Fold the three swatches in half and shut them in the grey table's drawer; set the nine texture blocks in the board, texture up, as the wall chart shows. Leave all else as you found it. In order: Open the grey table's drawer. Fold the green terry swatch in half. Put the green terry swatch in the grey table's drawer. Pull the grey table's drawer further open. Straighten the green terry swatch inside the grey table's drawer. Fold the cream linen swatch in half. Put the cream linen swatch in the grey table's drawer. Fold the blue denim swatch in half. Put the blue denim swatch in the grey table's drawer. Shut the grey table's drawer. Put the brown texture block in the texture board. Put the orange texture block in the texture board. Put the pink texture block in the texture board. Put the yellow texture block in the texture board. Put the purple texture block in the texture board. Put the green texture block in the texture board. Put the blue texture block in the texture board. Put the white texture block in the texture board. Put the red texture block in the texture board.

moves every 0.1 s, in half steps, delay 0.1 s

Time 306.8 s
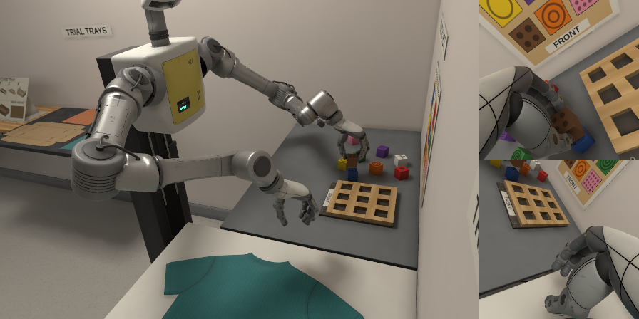C528 R522649448498600501596501527038t514524634i525578636m507578636r489579631e418577411 L586656538502600499405502530031t515473634i525426635m507426635r489431631e534622630

L463504433499512498500t500482495
L470512448497510499500t500482495
L481524467498508501500t500482495
L491534484t500482495
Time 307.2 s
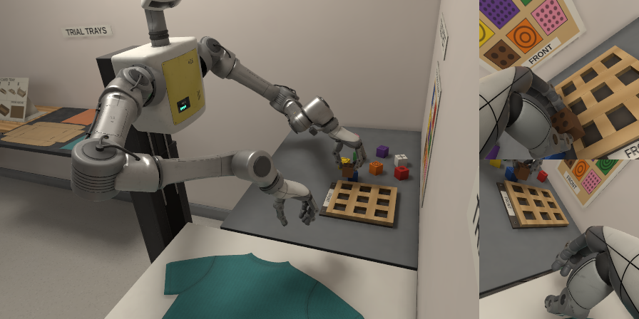C528 R522649448498600501596501527038t514524634i525578636m507578636r489579631e418576411 L579657524503600499408503539031t515473634i525426635m507426635r489431631e534624620

L496536495t499482495
L498528501t499482495m500507497
L499516503t499482495
Lt499481495
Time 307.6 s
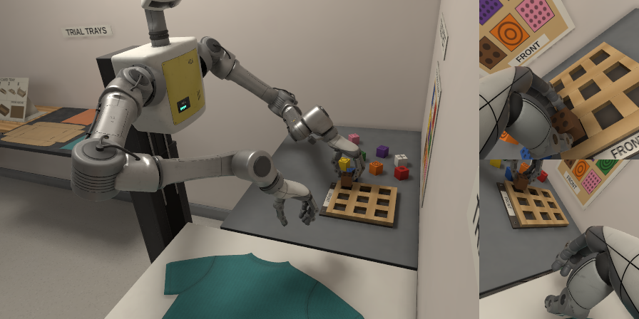C528 R522649448498600501596501527038t514524634i525578636m507578636r489579631e418576411 L578664521502600499409502541031t515473634i525426635m507426635r489431631e532627618

Lt499480495
L499498503t500480494i499511497
Lt500480494
Lt499480494
Lt499480495
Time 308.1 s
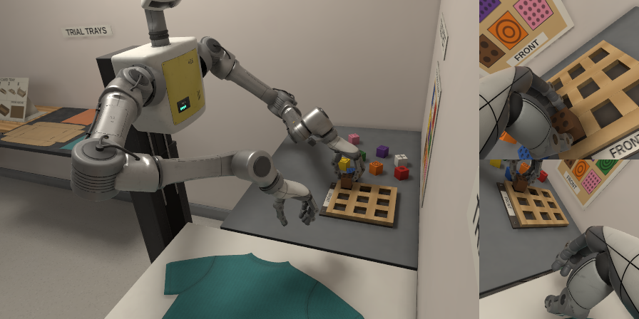C528 R522649448498600501596501527038t514524634i525578636m507578636r489579631e417576411 L578665521502600499409503540031t515473634i525426635m507426635r489431631e532627619

L500498504t499480495m499508498
Lt499480495
Lt499480494
Lt499480494
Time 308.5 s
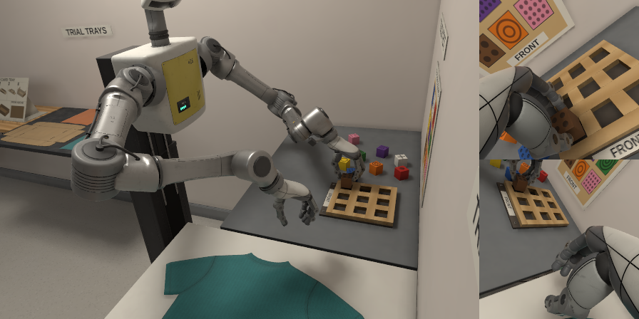C528 R522649448498600501596501527038t514524634i525578636m507578636r489579631e417576411 L578665522502600499409503540031t515473634i525426635m506426635r489431631e532627619

Lt499481495
Lt499481495m500507497
L500500504t499481495i499510497
L501502506t499482495
L500504504t499481495i499511497
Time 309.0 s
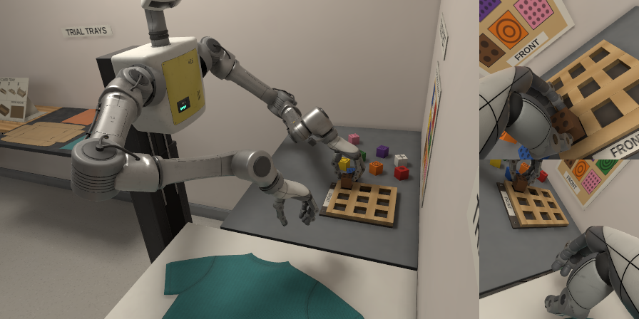C528 R522649448498600501596501527038t514524634i525578636m507578636r489579631e417576411 L578666522502600499409503540031t515473634i525426635m507426635r489431631e532627619

L499504503t499480494
L499504503t499479494i498512497
L499504503t499479494m500508497
L499506503t499479494
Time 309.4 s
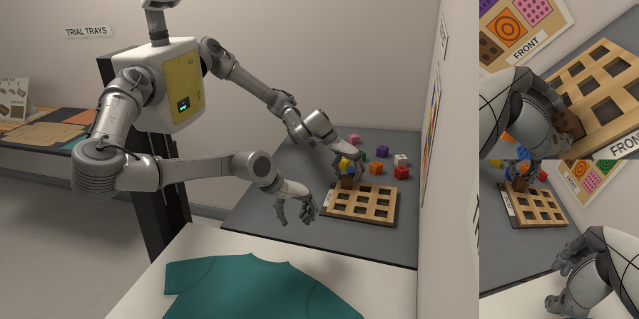C528 R522649448498600501596501527038t514524634i525578636m507578636r489579631e417576411 L578667522502600499409503540031t515473634i525426635m507426635r489431631e531628619

L499508503t499479494i499512497m500508498
L499508503t499479494
L498508501t499479494
L498508501t499479494
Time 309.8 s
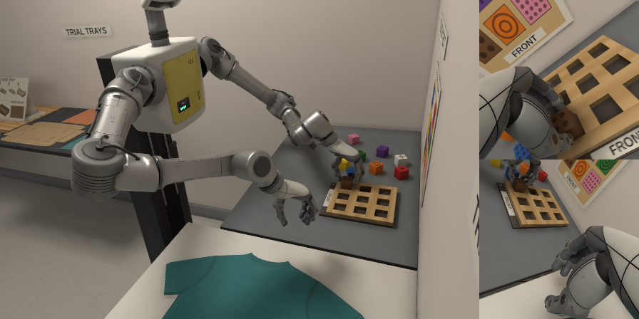C528 R522649448498600501596501527038t514524634i525578636m507578636r489579631e417576411 L578669522502600499409503540031t515473634i525426635m507426635r489431631e531628619

L499506503t499480494
L499506503t499480494
L499504503t499480494
Lt499480494
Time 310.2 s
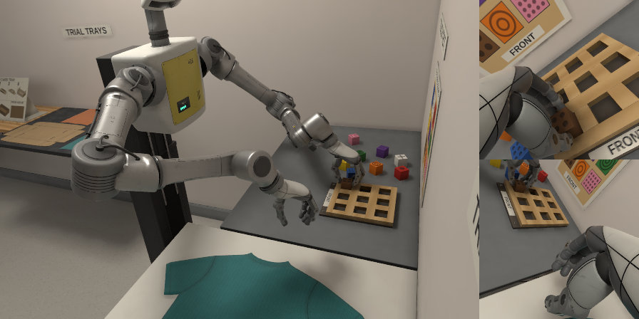C528 R522649448498600501596501527038t514524634i525578636m507578636r489579631e418576411 L578671522502600499409503540031t515473634i525426635m507426635r489431631e530629619

Lt499480494
Lt499480495i499511497
Lt499480495
Lt499485496i499509498m499506498
Lt499495499i500503499m500502499
Lt500501500i500499500m500499500
Lr500499500
Li500499500m500499500r500498500
L499500503t500501500i500499500m500499500r500498500
Lt500503500i500497500m500497500r500496500
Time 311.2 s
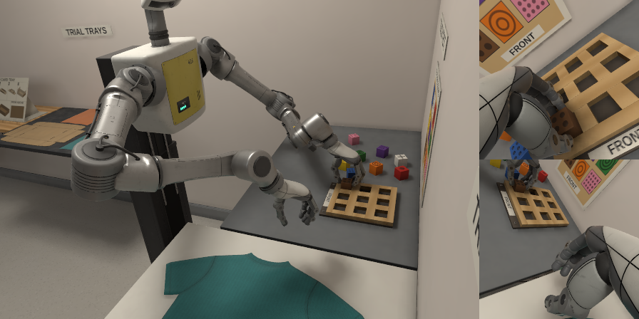C528 R522649448498600501596501527038t514524634i525578636m507578636r489579631e418576411 L578671522502600499409503540035t514475634i525424635m507424635r489430631e530629619

Lt499507500i500494500m500493500r500491500
Lt499508500i500491500m500491500r500487500
Lr500489500
hold
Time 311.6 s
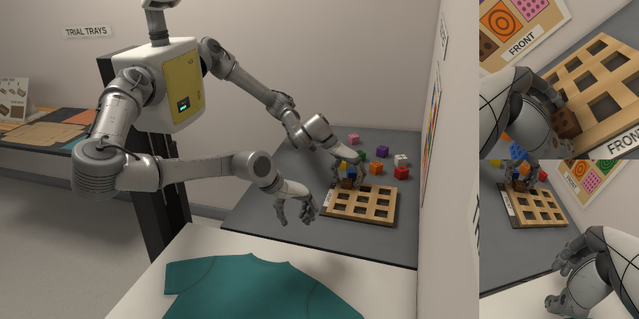C528 R522649448498600501596501527038t514524634i525578636m507578636r489579631e418576411 L578671522502600499409503540050t513482634i525416635m507416635r489418631e530629619

hold
Lr500499500
hold
L499496503e506492499
L499484503
L499468503
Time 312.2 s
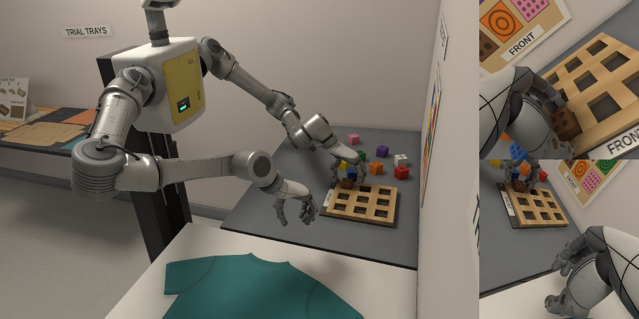C528 R522649448498600501596501527038t514524634i525578636m507578636r489579631e418576411 L578670522502600499409503540054t513484634i525414635m507414635r488414631e531628619

L502454504
L505448506502496499500
L519460518502486499500
L533478529500476500500
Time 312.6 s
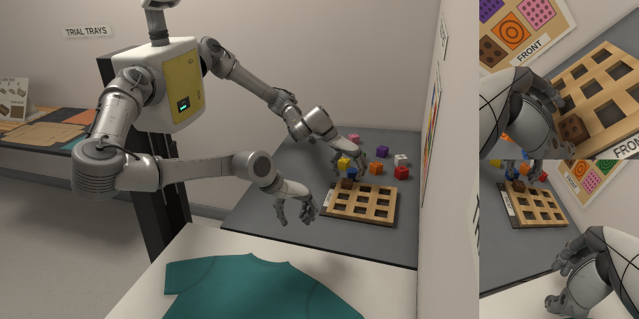C528 R522649448498600501596501527038t514524634i525578636m507578636r489579631e418576411 L579663522502600499408503540054t513484634i525414635m507414635r488414631e533626619

L543492536500470500500
L543496537500468500500
L545498537500468500500e505494491
L545498537499466498500e507492490
